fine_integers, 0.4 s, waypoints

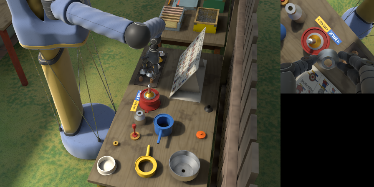R 579 -186 195, -11 -7 -99, -56 83 0, 52, tips 0 -37 176, 15 37 178, -15 37 178. Base. Camera 698 -1681 1507, -9 70 -71, 100 9 -4
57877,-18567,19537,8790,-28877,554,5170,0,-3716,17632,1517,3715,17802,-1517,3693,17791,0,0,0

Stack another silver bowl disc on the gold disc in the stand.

57479,-25721,17426,8650,-28456,723,3706,0,-2248,17282,1517,2464,17532,-1517,2451,17510,-22,11,-2
